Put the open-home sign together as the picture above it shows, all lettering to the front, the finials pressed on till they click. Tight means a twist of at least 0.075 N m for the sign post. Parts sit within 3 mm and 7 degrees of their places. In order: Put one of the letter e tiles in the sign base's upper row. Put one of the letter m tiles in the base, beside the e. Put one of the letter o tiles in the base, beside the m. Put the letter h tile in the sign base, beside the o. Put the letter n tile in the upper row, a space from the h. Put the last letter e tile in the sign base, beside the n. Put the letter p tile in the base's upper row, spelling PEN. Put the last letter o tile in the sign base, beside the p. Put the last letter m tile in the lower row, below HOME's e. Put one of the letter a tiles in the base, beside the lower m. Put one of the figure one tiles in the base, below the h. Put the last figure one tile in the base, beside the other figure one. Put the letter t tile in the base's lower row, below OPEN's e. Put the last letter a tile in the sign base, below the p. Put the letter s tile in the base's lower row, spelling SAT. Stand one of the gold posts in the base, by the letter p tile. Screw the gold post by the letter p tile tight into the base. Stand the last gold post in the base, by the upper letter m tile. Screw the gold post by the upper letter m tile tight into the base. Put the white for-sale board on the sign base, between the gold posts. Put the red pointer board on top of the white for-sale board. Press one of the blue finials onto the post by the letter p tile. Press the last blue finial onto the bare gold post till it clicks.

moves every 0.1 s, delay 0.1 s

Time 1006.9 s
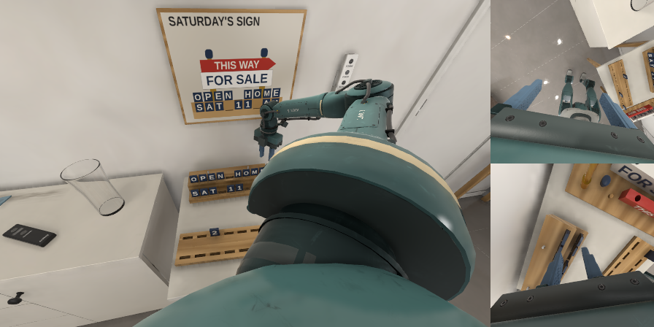C540 R524614397499600500577500436036e568533342 L403527238500600500554500584110e409485165 E442540

R553500515500488499500
R553503514500488500500
R549504513500489500500
R539504511500491500500
R525503507500494499500
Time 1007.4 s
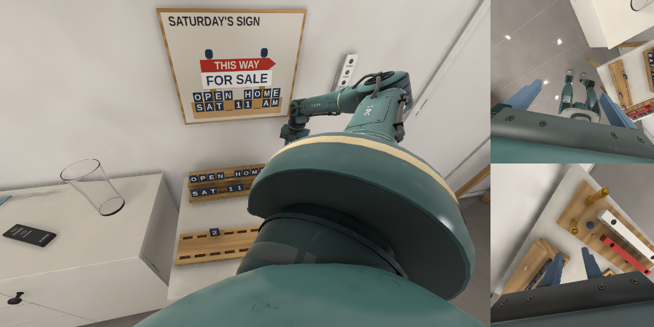C540 R552615405499600500589500453036e572528339 L403527238500600500554500584110e409485165 E442540

R511502503
hold
hold
hold
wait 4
R501504507
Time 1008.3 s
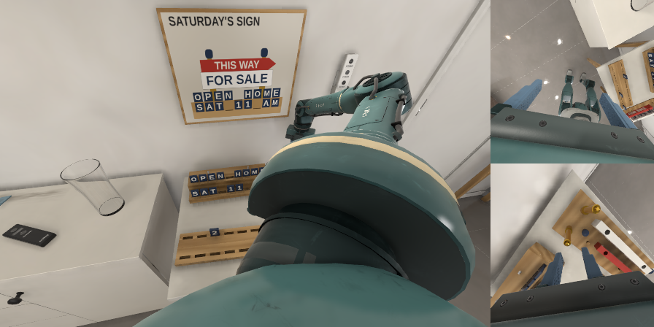C540 R556616406500600500590500457036e572528339 L403527238500600500554501584110e409485165 E442540

R502509513
R501517512
R501522507500499500487
R501522503
R501519501
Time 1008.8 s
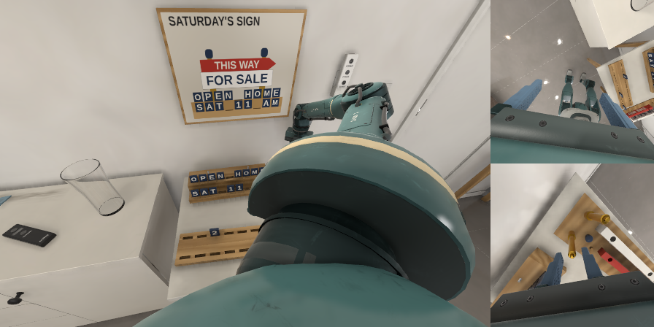C540 R557622410500600499590500457035e568535343 L403527238500600500554501584110e409485165 E442540

R500511500
hold
hold
R500500500500500500477
hold
hold
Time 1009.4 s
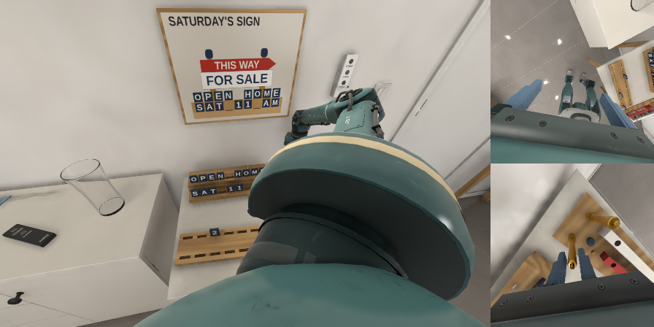C540 R557628411500600500590500457023e566537344 L403527238500600500554501584110e409485165 E442540

hold
R500498500
R500488500500498500500
R500476500500496500500
R500463500500493500500
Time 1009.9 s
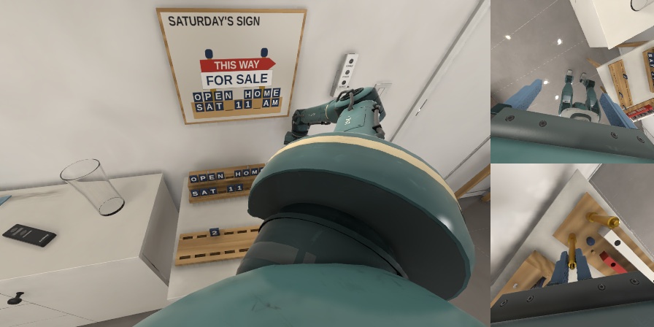C540 R557626410500600500591500459014e566536344 L403527238500600500554501584110e409485165 E442540

R499452500500490500500e514484489
R493450499500489500500e513488490
R485455498500488501500
R471469498500488500500
R458482497500488500500
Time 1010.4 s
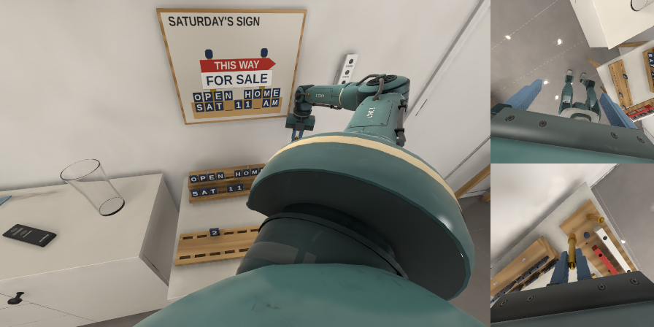C540 R555604410500600500596500474014e573529339 L403527238500600500554501584110e409485165 E442540

R450493496499488500500
R448499496499489500500
R447501495500490501500
R447500495500490501500
R447500496500489500500
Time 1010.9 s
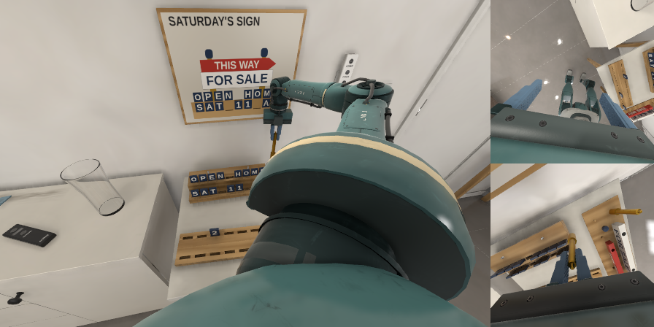C540 R530597408500600499600500496014e567534344 L403527238500600500554501584110e409485165 E442540

R447501496500489500500
R447501495500490501500
R448500495500490501500
R448499496500489500500
R448500496500489500500e462511509
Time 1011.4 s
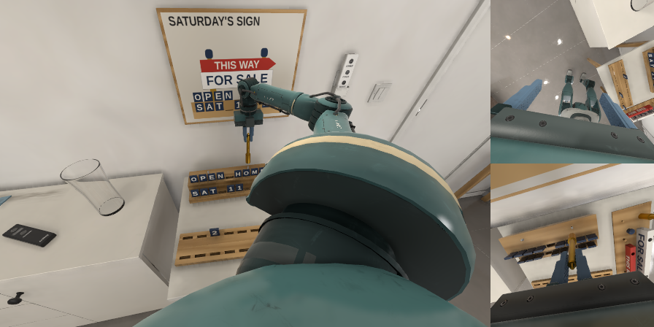C540 R501597405500600500599500516014e551545351 L403527238500600500554501584110e409485165 E442540

R447501496500490500500
R448500495500490500500
R450502495500490501500
R453504496501490501500
R459508497501491500500
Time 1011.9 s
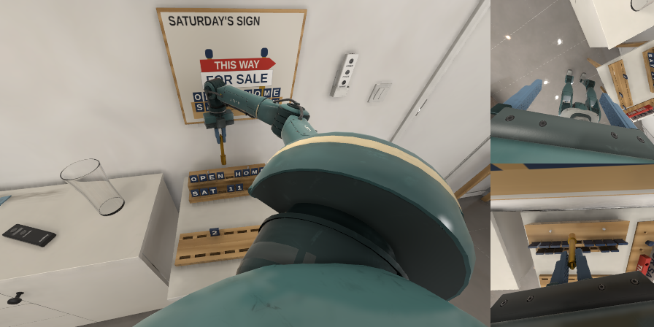C540 R470597402500600499593501538014e528550355 L403527238500600500554501584110e409485165 E442540

R465511497500492500500
R475514498500495500500
R484514499501497500500
R493509499
hold
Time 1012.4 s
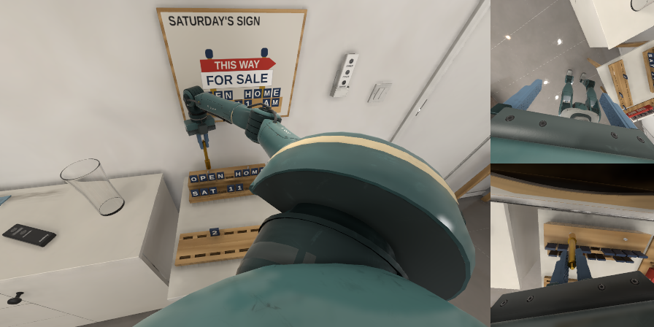C540 R453603401500600500587500549014e511552353 L403527238500600500554501584110e409485165 E442540

hold
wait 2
R500500500
R499502500
R498503500
R499503500
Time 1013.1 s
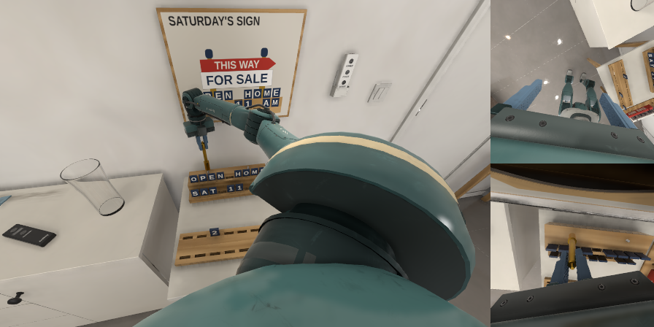C540 R452605401500600500587500549014e510552353 L403527238500600500554501584110e409485165 E442540

R500502500
R500502500
R500503500
R500503500
R500503500500510500500
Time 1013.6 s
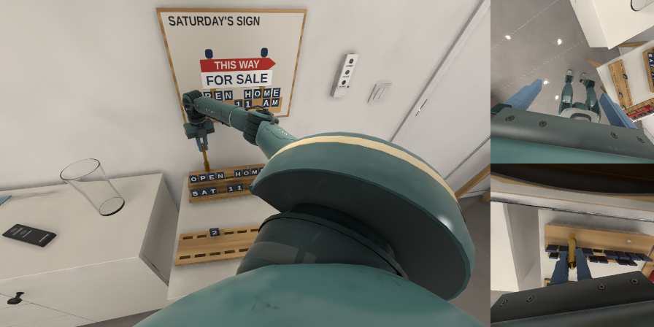C540 R452606401500600500587500549014e510553352 L403527238500600500554501584110e409485165 E442540

R500503500500528500500
R500503500500541501500
R500502500500545501500
R501503500500545500500
R500503500500545500500
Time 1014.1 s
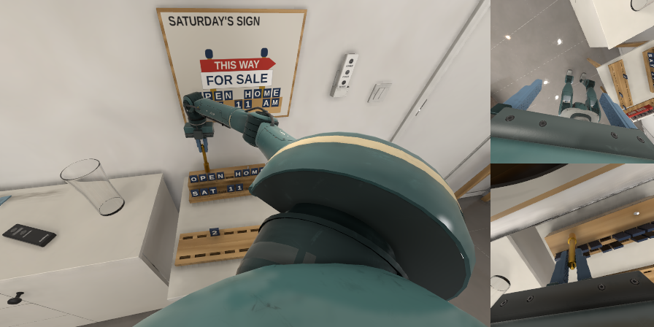C540 R452608401499600500600501506014e510554352 L403527238500600500554501584110e409485165 E442540

R500503500500545500500
R500504500500545500500
R500503499500545500500
R500503499500545501500
R499502500500545501500
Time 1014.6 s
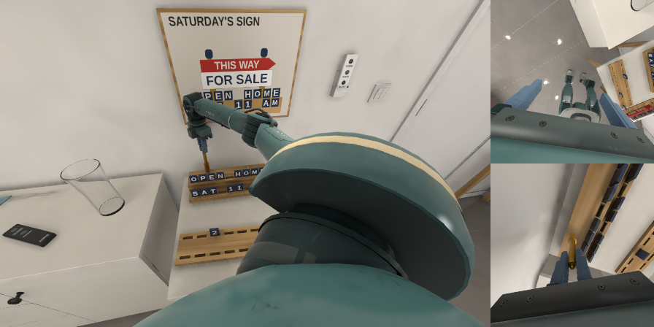C540 R452608401500600500562500422014e509555352 L403527238500600500554500584110e409485166 E442540

R499499500500545501500
R499500500501542501500
R499501500501527501500
R500500500500510501500
hold
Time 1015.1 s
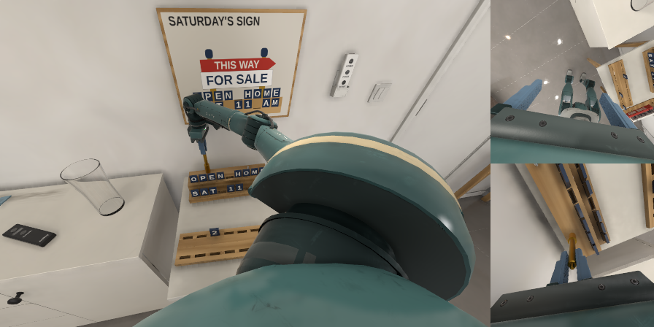C540 R452609401500600500495500400014e509556352 L403527238500600500554501584110e409485165 E442540

R499499500500500500500
hold
hold
R500500500500478501510
R500500500500456501508
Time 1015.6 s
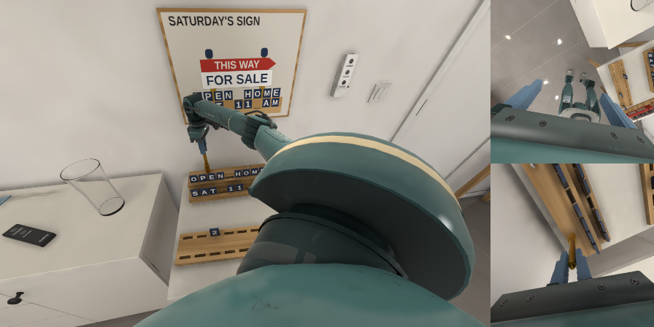C540 R452609401500600500491500400014e509556352 L403527238500600500554501584110e409485165 E442540

R500500500500450500500
R500500500499449500500
R500500501499449500500
R500500500500449500500
R501500500500449500500
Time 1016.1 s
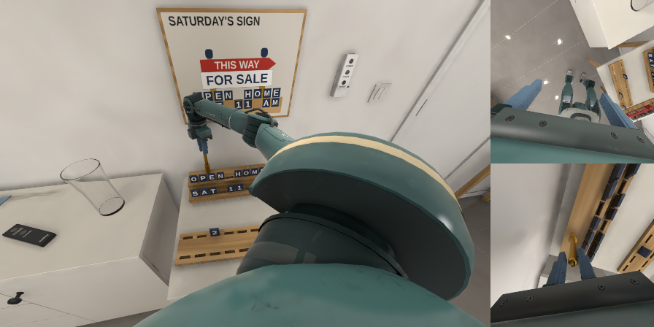C540 R452609401500600500573500432022e509554352 L403527238500600500554501584110e409485165 E442540

R501500500500449499500
R500500500500449499500
R499500500499449500500
R500500500499449500500
R500500500500456500478
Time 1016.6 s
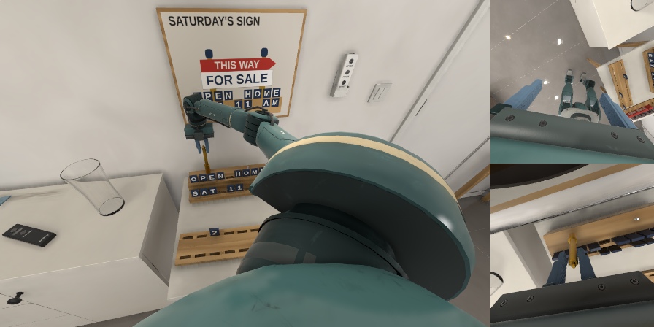C540 R452609401500600500597500523022e510553352 L403527238500600500554501584110e409485165 E442540

R500500500500493500500
R500500500500531500500
R499500499500548500500
R499500499500551500500
R499500499501551500500
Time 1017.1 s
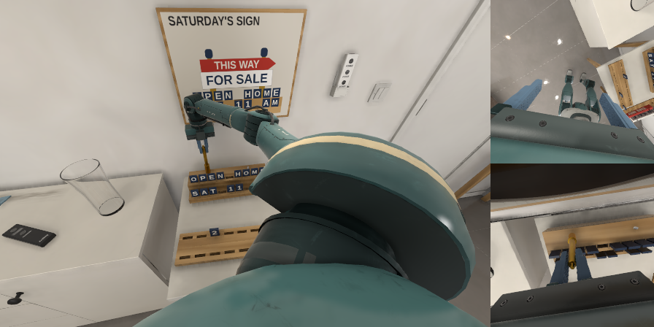C540 R452609401500600500596500527014e510553352 L403527238500600500554501584110e409485165 E442540

R498500499501552500500e498504499
R498500499500552500500
R498500499501551500500
R498500499501551500500
R498500499500552500500
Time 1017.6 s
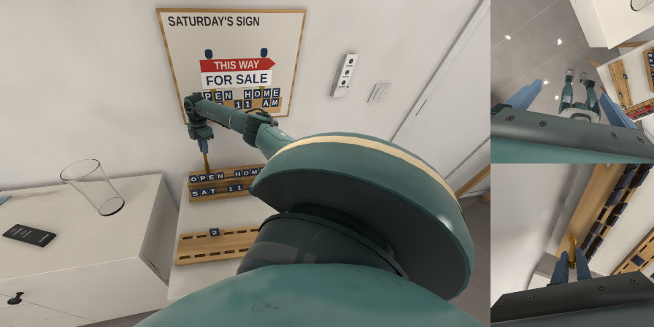C540 R452609401500600500569500428014e510555352 L403527238500600500554501584110e409485165 E442540

R497500499500551500500
R497499500501544500510
R497499500500508500508
R497500500500469500500
R500501500500452500500
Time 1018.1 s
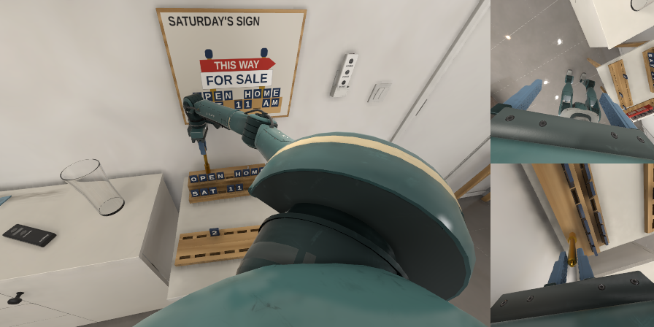C540 R452609401500600499507499400022e509555352 L403527238500600500554501584110e409485165 E442540

R501500500500449500500
R501499500500449500500
R501500500499449500500
R500500500499449500500
R500500500500449500500e500502500
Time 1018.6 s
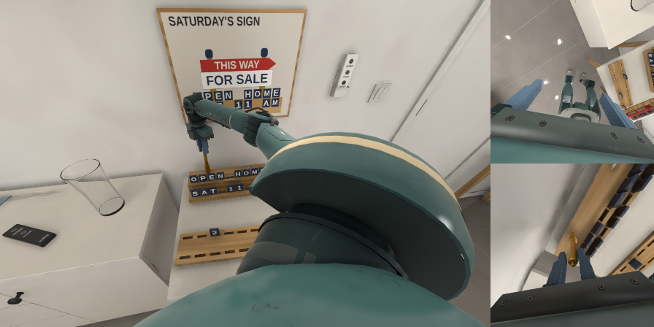C540 R452609401500600500585500448022e510554352 L403527238500600500554501584110e409485165 E442540

R500500500500449499500
R500501500500450499500
R500500500500450500500
R500500500499456500478
R500500500500492500500
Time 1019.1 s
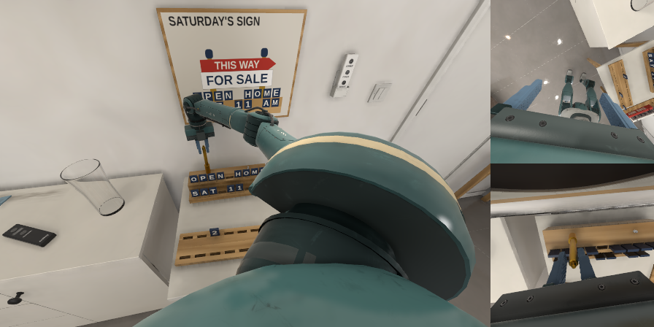C540 R452609401500600500595500532022e510554352 L403527238500600500554501584110e409485165 E442540

R500500500500531500500
R499500499500548500500
R499500499500551500500
R499500499500552500500
R498500499501552500500
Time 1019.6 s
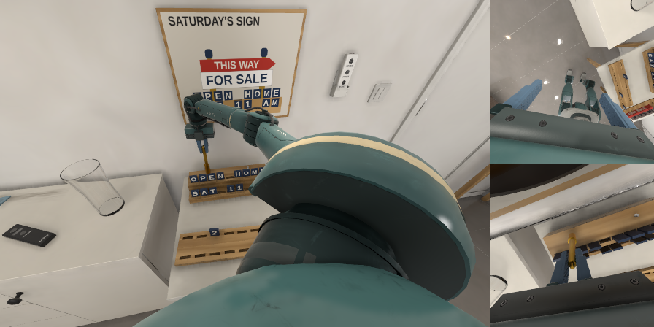C540 R452609401500600500600500498014e510554352 L403527238500600500554501584110e409485165 E442540

R498500499501551500500
R498500499501551500500
R498499499501551500500
R498499499500551500500
R497499499500552500500
